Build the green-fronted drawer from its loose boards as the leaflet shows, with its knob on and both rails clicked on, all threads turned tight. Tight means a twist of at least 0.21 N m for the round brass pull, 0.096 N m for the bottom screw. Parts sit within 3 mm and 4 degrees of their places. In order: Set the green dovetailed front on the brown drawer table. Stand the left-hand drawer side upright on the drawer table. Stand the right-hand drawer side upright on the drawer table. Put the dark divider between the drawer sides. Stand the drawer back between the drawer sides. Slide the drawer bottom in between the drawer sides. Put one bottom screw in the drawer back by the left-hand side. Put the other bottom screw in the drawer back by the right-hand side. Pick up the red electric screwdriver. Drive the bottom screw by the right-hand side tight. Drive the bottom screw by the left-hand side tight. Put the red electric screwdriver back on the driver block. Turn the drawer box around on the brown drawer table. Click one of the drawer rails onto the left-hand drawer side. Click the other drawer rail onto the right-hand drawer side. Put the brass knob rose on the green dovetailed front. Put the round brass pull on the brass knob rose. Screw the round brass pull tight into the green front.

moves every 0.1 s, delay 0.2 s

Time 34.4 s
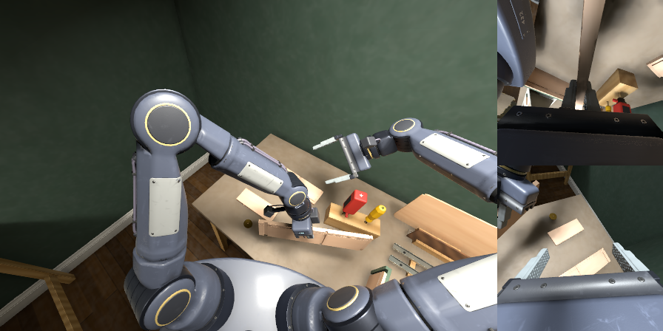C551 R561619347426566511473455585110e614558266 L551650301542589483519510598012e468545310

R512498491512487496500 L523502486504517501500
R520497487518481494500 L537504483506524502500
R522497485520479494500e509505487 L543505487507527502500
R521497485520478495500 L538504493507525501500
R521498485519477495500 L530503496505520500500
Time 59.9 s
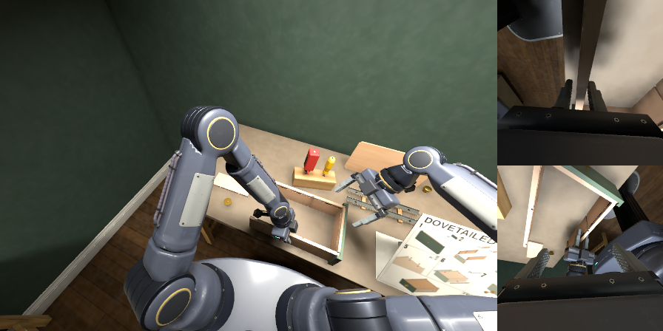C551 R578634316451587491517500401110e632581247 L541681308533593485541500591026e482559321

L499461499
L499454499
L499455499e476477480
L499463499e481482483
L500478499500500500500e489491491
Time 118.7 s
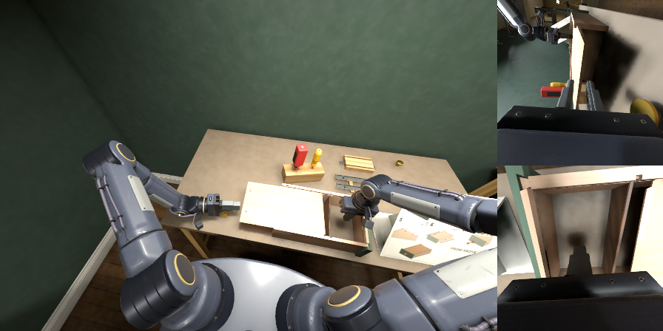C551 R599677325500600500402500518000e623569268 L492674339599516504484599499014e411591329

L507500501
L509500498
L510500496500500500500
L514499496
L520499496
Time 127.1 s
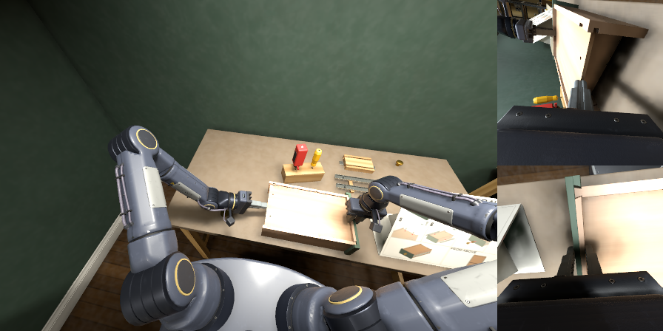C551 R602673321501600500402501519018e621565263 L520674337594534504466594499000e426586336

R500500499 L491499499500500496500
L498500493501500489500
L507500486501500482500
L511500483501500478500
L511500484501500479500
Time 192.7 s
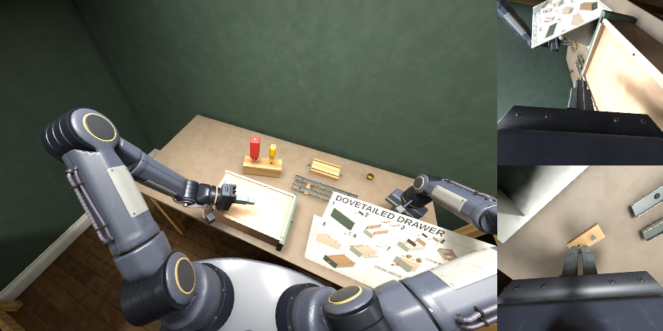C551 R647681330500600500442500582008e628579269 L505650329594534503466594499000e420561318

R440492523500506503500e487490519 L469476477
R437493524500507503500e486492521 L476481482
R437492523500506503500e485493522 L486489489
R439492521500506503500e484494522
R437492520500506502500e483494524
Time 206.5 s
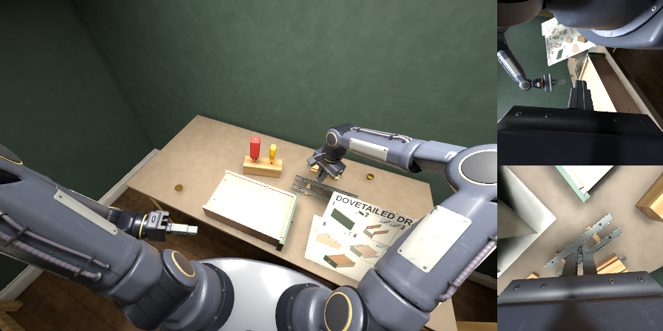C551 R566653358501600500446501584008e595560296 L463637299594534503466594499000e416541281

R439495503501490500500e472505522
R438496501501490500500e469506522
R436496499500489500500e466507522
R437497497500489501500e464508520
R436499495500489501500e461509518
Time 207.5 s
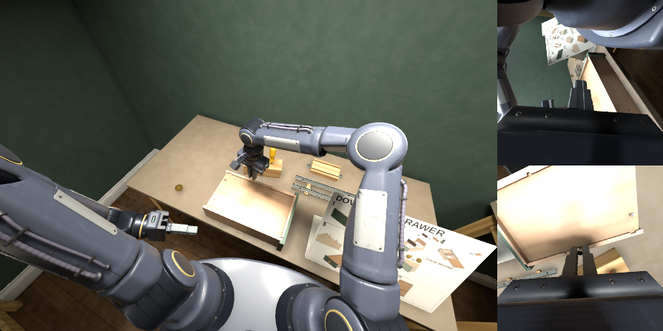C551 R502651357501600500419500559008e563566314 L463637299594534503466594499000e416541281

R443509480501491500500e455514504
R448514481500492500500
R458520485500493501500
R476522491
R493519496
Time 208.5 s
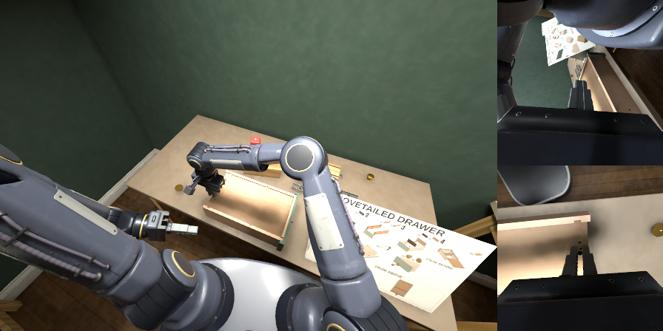C551 R465664345500600500409500541008e533578318 L463637299594534503466594499000e416541281

hold
R502499499
R503499499
hold
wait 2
R501507497
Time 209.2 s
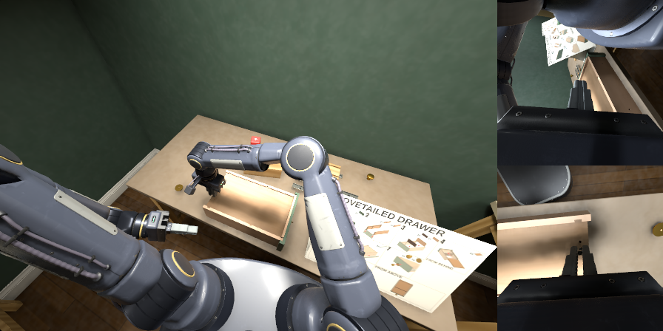C551 R466664345500600500409500541008e534578318 L463637299594534503466594499000e416541281

R501515496
R501516497
R501511499
R501507499
R501505499
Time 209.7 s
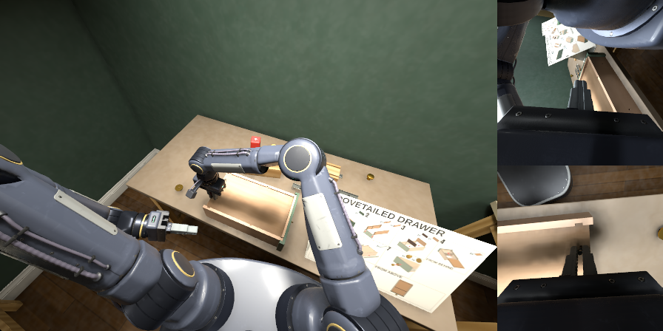C551 R466669345500600500409501541008e533580319 L463637299594534503466594499000e416541281

R501505499
R501505499
R501503499
hold
hold
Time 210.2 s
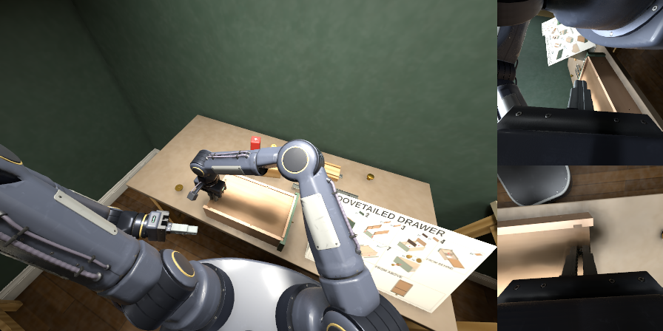C551 R466672345500600500409500541008e533582319 L463637299594534503466594499000e416541281

R501500499500501500514
hold
hold
hold
hold
hold
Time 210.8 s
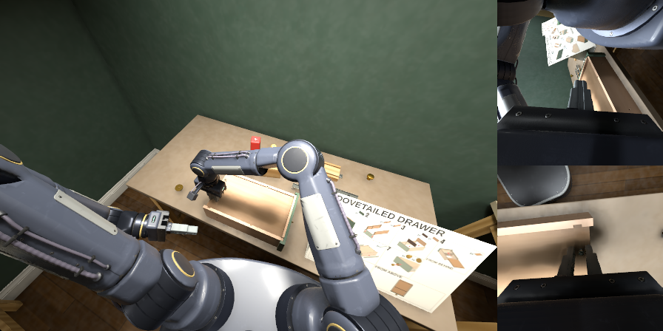C551 R466673345500600500409500542022e532582319 L463637299594534503466594499000e416541281

R501494498
R501484498e504495499
R500477499
R501476500
R501482499
R500490499
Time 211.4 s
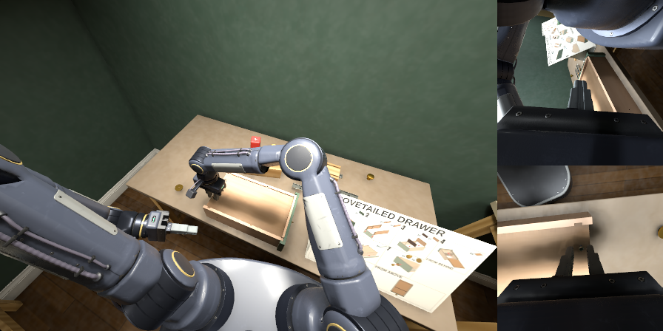C551 R466667345500600500409500542022e534579319 L463637299594534503466594499000e416541281

hold
hold
hold
R514500497
R527500494
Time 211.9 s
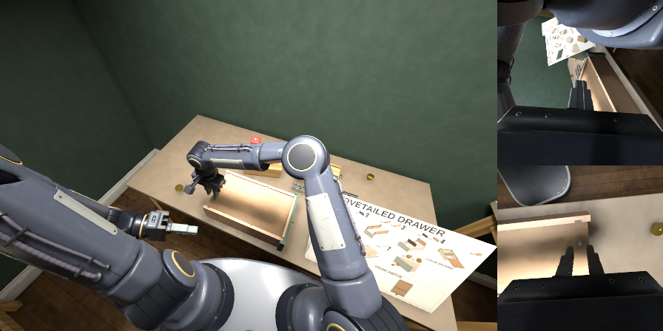C551 R466663345500600500409500542022e534577318 L463637299594534503466594499000e416541281

R540499492e535486500
R547499491e541485498 L502498500500501501540
R550499491e542484495 L503491508502506503540
R550499490e541485492 L505482517505513505540
R551499490e541486490 L507474526508520507540
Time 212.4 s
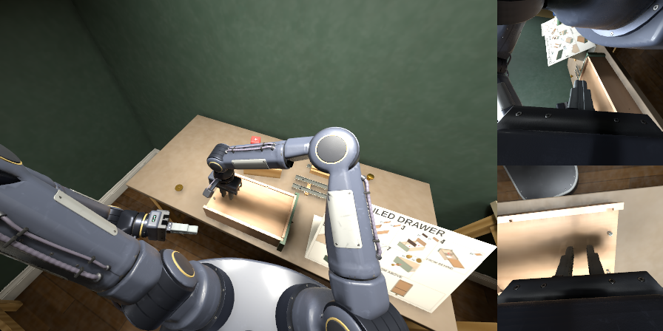C551 R483663342500600500409500542022e548571317 L463637300594534501466594499000e417541281

R550499491e539487488 L509468532509524508540
R541499492e532490489 L511468535510525509540
R530499494 L511471537510525510533
R517499496 L512475540511525510500
R506500498 L514481542512524510500
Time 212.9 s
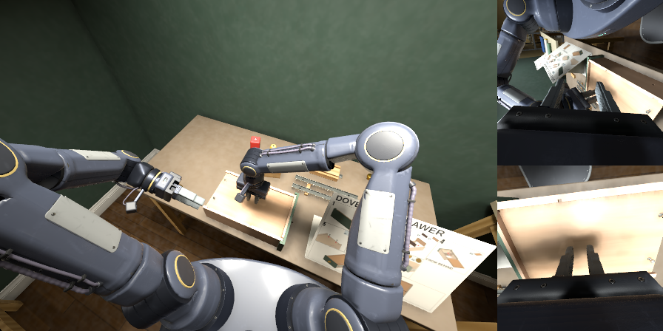C551 R507663338500600500409500542022e568564312 L467622316582550472458586529061e423537277

L515486544512524510500
L517490546513523510500
L519494548514523510500
L521497549515522510500
L524500551516522510500
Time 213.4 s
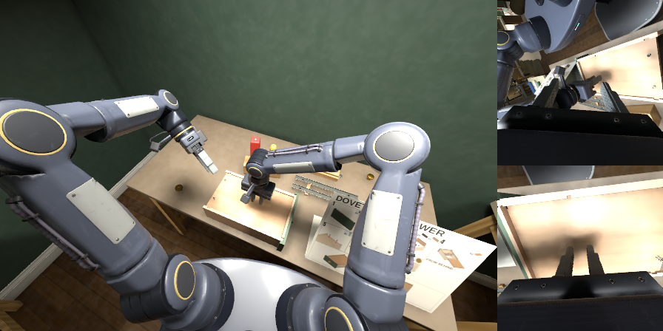C551 R510663337500600500409500542022e571563310 L475614340553572454464567565072e426541294

L526503553517521511500
L528508552517519510500
L530513552518519509500
L531519550519517508500
L532522548519516508500
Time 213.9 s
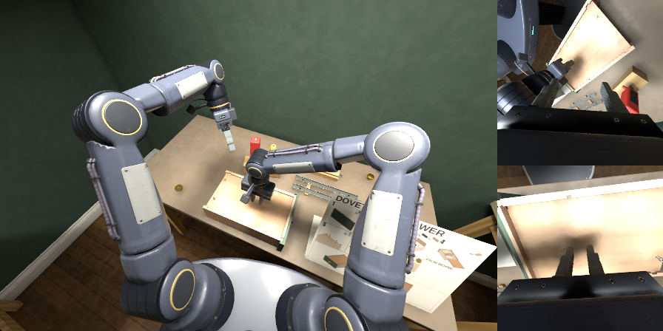C551 R510663337500600500409500542022e571563310 L488616368521591464485539591072e440551316

L533526546518515507500
L533528544518514506500
L528525537516511505500
R500499499 L520518527512508504500
L510510514507505502500
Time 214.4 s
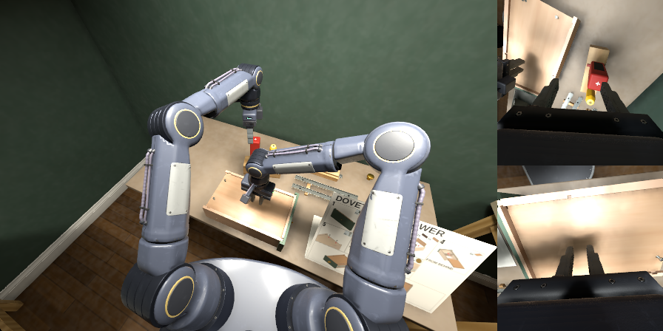C551 R510663337500600500409500542022e571563310 L506628393502600492508508599072e462564329

L502504505
L498501500
hold
hold
hold
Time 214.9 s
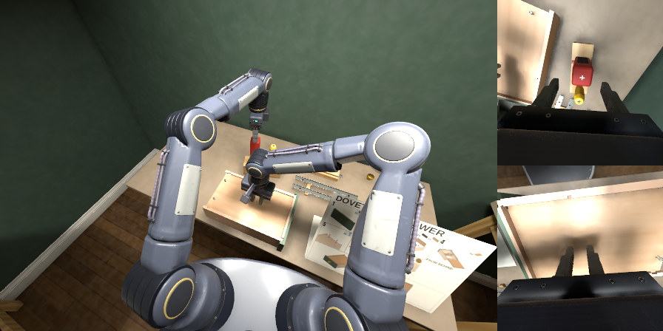C551 R510663337500600500409500542022e571563310 L510632398500600500514500599072e468568331

hold
R499500499 L499499498
hold
L499499499
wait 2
L499509500500501500500
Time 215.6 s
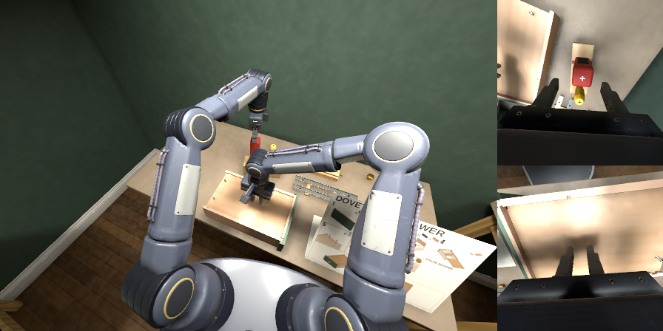C551 R509663337500600500409500542022e570563310 L509632398500600500514500599072e468568331

L498519502500502500500
L499522502500502500500
L500521501
L500518499
L499518499
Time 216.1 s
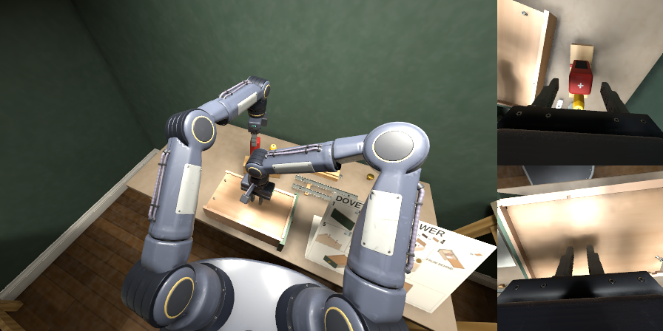C551 R509663337500600500409500542022e571563310 L509639399500600500516500599072e468570333

L499518499
L500517499
L500517498
L500517499
L500518499
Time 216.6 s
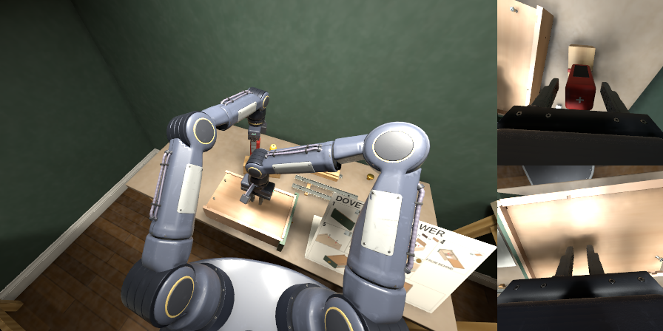C551 R509663337500600500409500542022e570563310 L509649399500600500516500599072e467573334

L500517499500501500460
L500510498500500500460
L500502499500500500460
hold
hold
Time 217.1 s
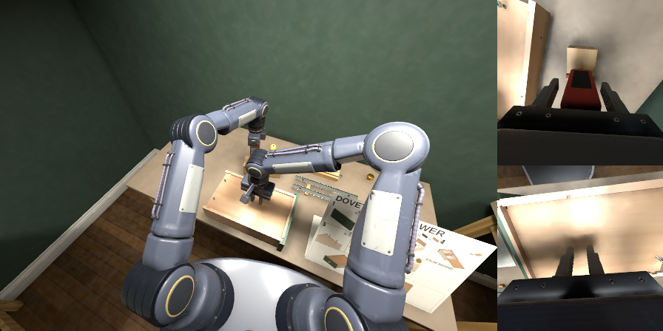C551 R509663337500600500409500542022e570563310 L509657399500600500516500599072e468576336

L500500498500500499460
L500500498500500500460
L500499498500500500490
L500499498500500500490
L500499498500500500490
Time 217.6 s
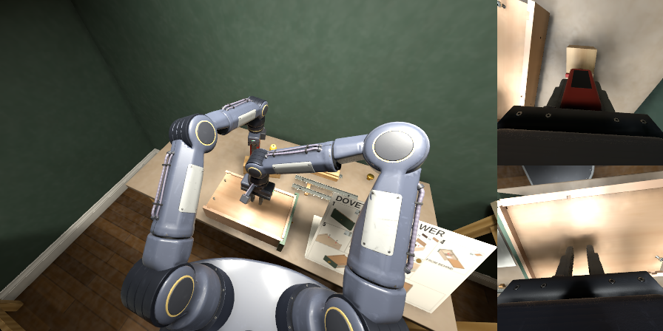C551 R509663337500600500409500542022e571563310 L509657400500600500517500599042e467576336

hold
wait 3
L500490498
L500480498
R500499499 L500466499
L499458499
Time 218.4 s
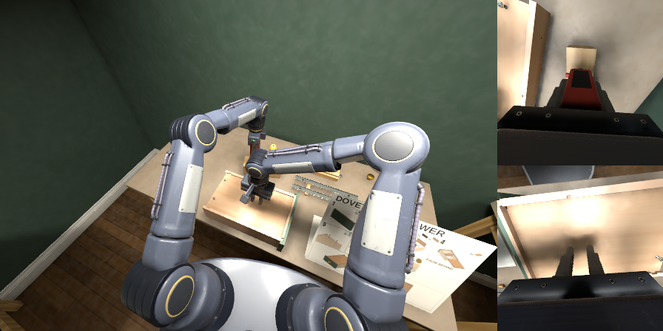C551 R509663337500600499409500542022e570563310 L509655399500600500517500599042e467576335

L497453496500502500500
L494455491500505500500
L482467476500513500500
L470480460500521500500
L463488451500525500500
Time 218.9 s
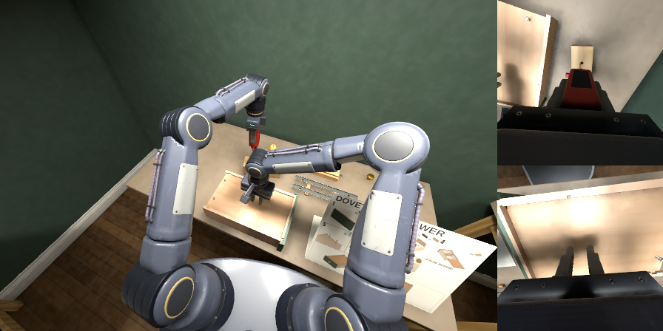C551 R509663337500600500409500542022e570563310 L507634397500600500523500597042e466568331

L462489449499527500500
L462490450499528500500
L461490449499529500500
L461490448500528500500
L462490448500528500500
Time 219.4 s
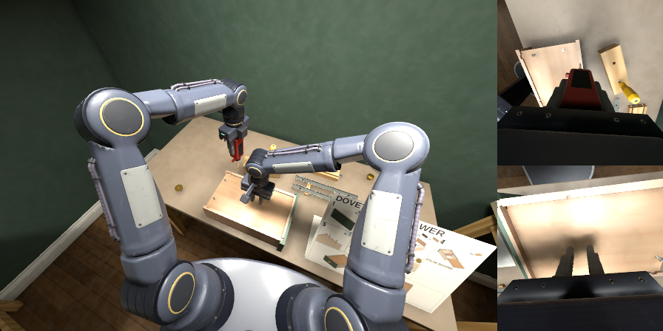C551 R509663337500600499409500542022e571563310 L488628372500600500565500576042e444548314

L464493451499527500500
L467497455499525501500
L478505470500516501500
L491511487500507500500
L499509498
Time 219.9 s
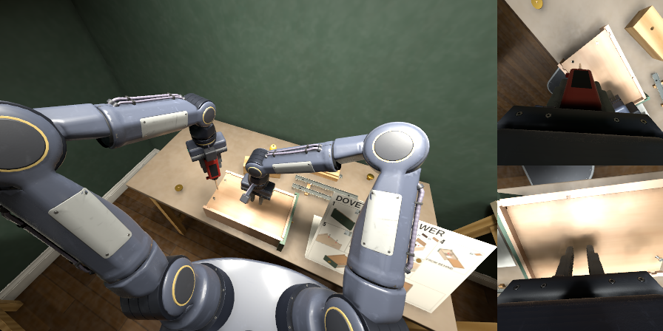C551 R510663337500600500409500542022e571563310 L469626347500600500592500538042e429538289

L501504500
L501499499
hold
hold
hold
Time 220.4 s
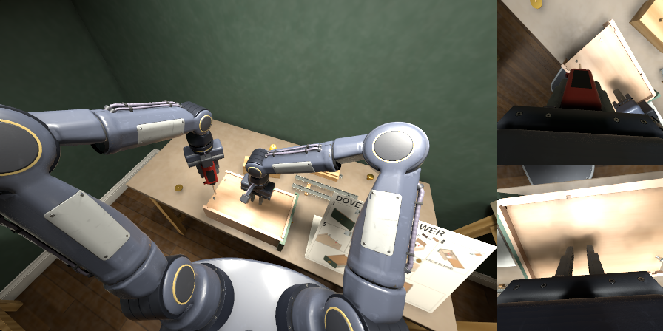C551 R510663337500600500409500542022e571563310 L468629346500600500593500536042e428538287

hold
L501498499
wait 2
L497503498
L494508497
L494509497
L497507498
L499506498
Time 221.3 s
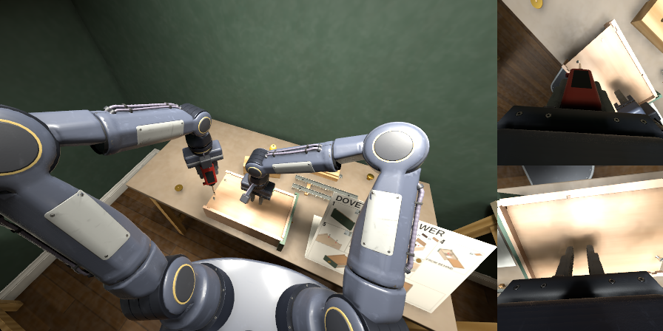C551 R510663337500600500409500542022e571563310 L466632346500600500593500536042e428538287

L500505498
L500504499
L500505499
L500506499
L500508499
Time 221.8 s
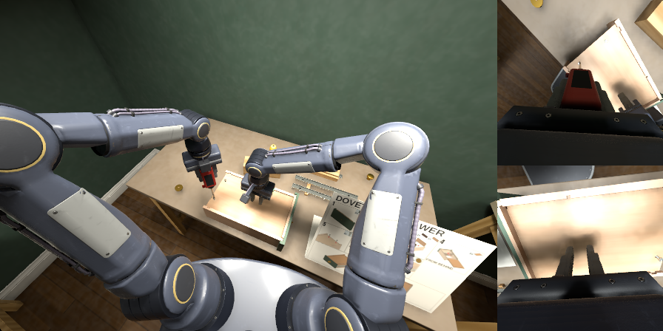C551 R510663337500600500409500542022e571563311 L466634346500600500593500536042e428538288

hold
L501507499
hold
L501507499
L501507499
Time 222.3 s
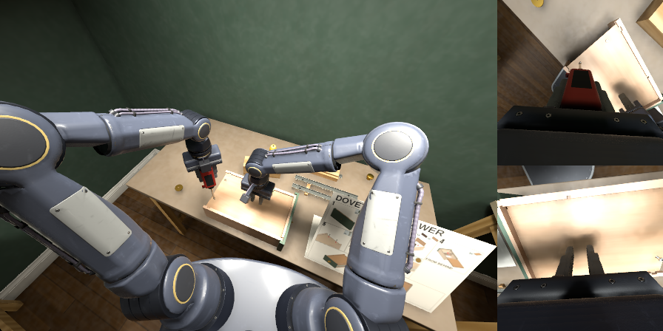C551 R510663337500600500409500542022e571563311 L465635346500600499593501536042e428538289

L501508499
hold
hold
hold
hold
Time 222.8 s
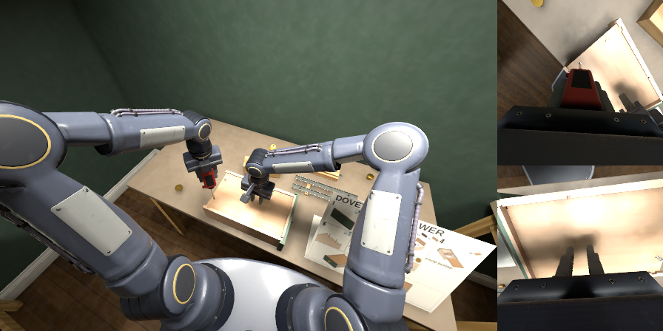C551 R510663337500600500409500542022e571563311 L465636346499600499593501536042e428539290

hold
hold
hold
hold
hold
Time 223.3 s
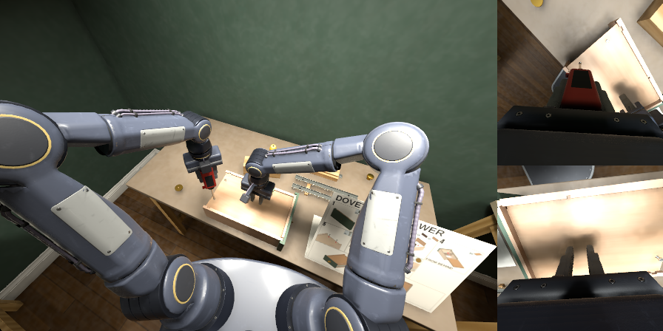C551 R510663337500600500409500542022e571563311 L465636346499600500593501536042e428539290

hold
hold
L501503500
L501504500
L501504499
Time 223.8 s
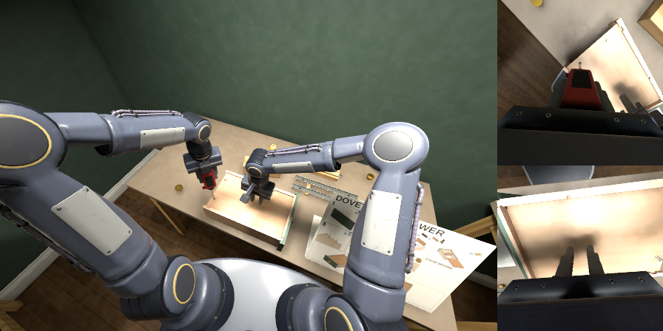C551 R510663337500600500409500542022e571563311 L465637346500600500593501536042e428539290

L501504499
L501505499
hold
L501505499
L501505499
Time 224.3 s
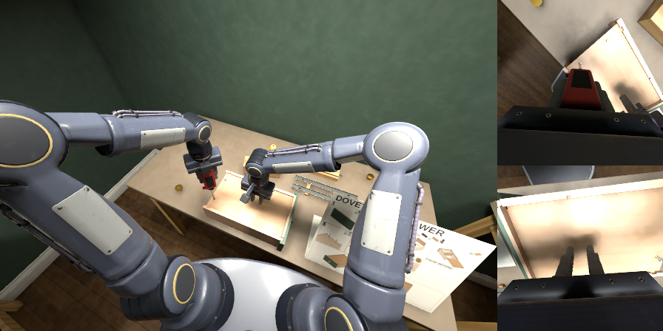C551 R510663337500600500409500542022e571563311 L465637346499600500593501536042e428539290

L501505499
L501506499
hold
L500506499
hold
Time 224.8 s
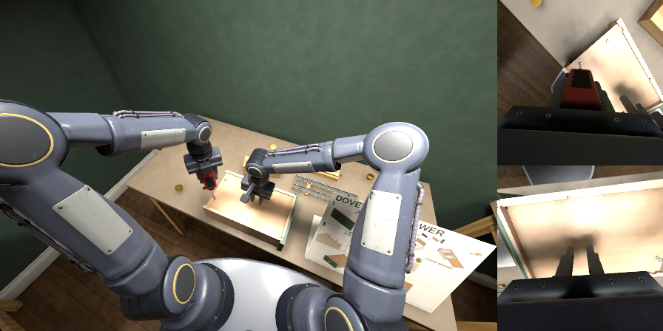C551 R510663337500600500409500542022e571563311 L466638346500600500593500536042e428539290

L500507499500501500500
hold
hold
hold
hold
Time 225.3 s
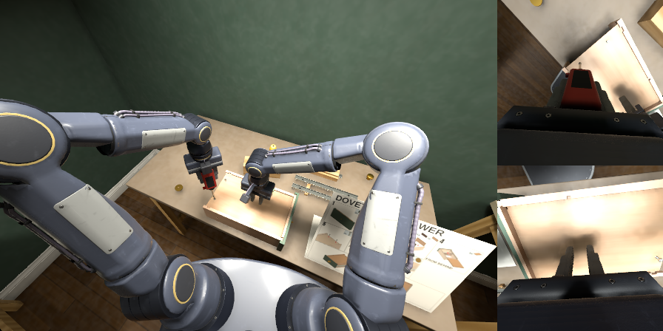C551 R510663337500600500409500542022e571563311 L466638346500600500593501537042e428539291

hold
L500503498500498500500
L500500498500495500500
L500494498
L501486498
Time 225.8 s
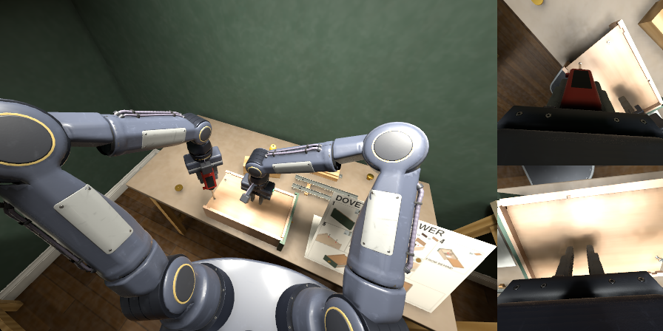C551 R510663337500600500409500542022e571563311 L466638346499600500592501539042e428539291

L502473500
L504465505
L514471523500501500500
L524482543500503500500
L529495553500505500500
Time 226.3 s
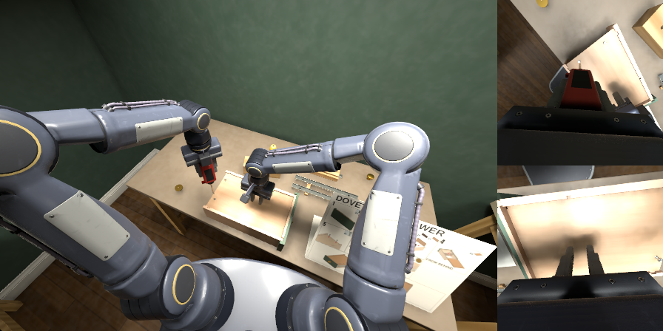C551 R510663337500600500409500542022e571563310 L467627348500600500591500541042e428538287

L528502550501505500500
L517510528
L507513509
L500509500
hold
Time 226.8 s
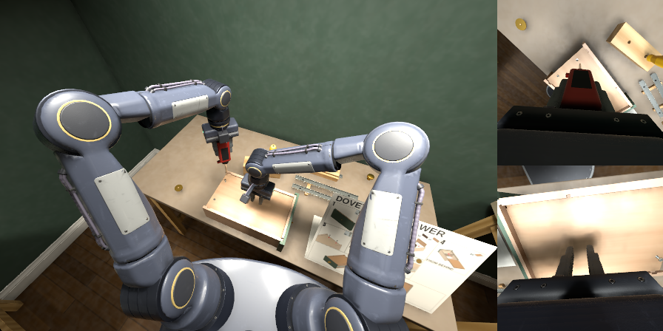C551 R509663337500600500409500542022e571563310 L478627369499600500594501535042e435546307

hold
hold
L496503497
L493507495
L493509495500500499500
L496507497
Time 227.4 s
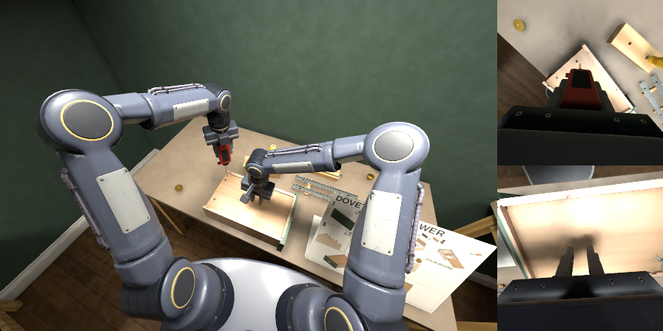C551 R509663337500600500409500542022e571563310 L478630369500600500594500535042e435546308

L498506498
L500505499
L501505498
L501504498
L501505498499500500500
